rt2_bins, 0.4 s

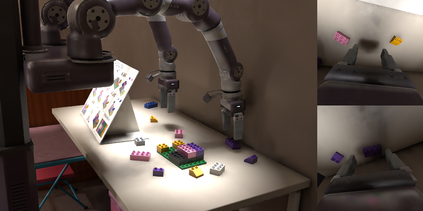R 573 -193 62, 9 -3 -100, 29 96 0, 86. L 470 96 90, 0 -1 -100, 13 99 -1, 67. Base. Camera -232 -1086 481, 47 84 -27, 88 -48 2

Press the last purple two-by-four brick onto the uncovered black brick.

0 131 130 126 128 127 128 21 148 203 128 128 128 114 72 128 128 128
